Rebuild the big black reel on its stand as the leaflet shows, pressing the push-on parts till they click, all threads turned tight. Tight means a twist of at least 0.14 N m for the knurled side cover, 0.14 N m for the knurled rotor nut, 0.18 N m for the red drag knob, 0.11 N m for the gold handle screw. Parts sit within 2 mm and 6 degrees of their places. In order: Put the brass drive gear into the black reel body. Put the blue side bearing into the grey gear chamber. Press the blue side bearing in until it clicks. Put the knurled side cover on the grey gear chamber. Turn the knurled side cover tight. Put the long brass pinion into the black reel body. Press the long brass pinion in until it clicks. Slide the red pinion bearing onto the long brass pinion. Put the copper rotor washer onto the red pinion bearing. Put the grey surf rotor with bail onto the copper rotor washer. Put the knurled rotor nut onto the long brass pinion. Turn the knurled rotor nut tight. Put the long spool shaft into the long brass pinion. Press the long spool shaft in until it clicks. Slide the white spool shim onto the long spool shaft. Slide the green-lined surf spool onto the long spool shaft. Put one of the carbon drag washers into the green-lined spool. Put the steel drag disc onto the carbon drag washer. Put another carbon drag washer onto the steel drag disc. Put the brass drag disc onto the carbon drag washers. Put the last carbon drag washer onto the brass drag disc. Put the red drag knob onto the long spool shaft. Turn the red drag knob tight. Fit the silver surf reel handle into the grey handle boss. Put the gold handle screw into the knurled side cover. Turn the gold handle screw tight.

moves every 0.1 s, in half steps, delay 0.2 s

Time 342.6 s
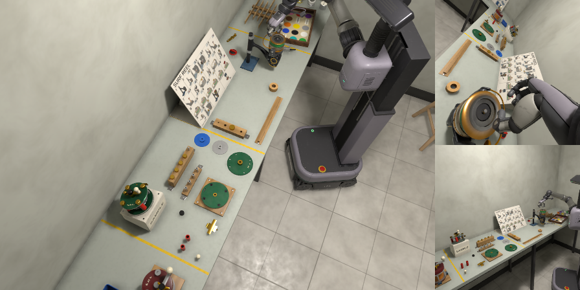C560 R571811591500600500420500440019t513517591i514562592m505536562r491534555e645793646

hold
Rt500500501i500500501
Rt501496507i500506508m499501510
Rt501486513i502517513m499509527
Rt501477512i504522511m499534540
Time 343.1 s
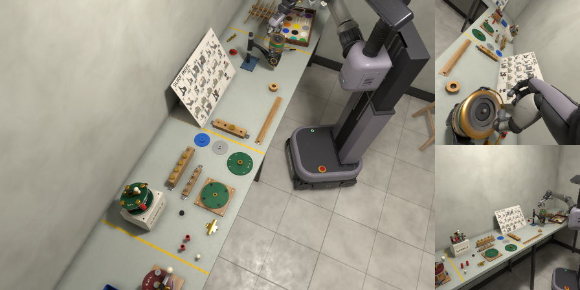C560 R570811592500600500420500440019t513517591i514562592m505536562r491534555e645793646

Rt500476506i506519504m501550532
Rt498485500m501540516
Ri503504499m501526502
Rt499498499
hold
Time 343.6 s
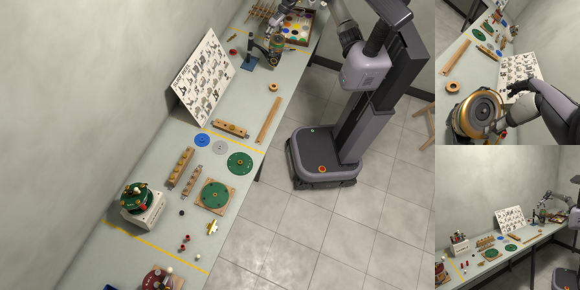C560 R570811592500600500420500440079t514492604i519587605m505579606r491534555e645793646

Rt500499500
hold
hold
hold
hold
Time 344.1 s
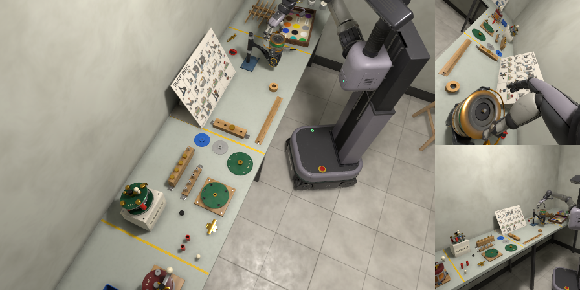C560 R570811592500600500420500440080t513489603i520589604m505589605r491534555e645793646

R487498509t500508501i500490501m500491500
R469498522t500512501i500486501m500487500
R441500542500502500500t500512501i500487500m500487500
R417502557500504500500t500512500i500489500m500488500
R400514568t500512500i500488500m500488500
R393530574502504501500t500513500i500488500m500488500
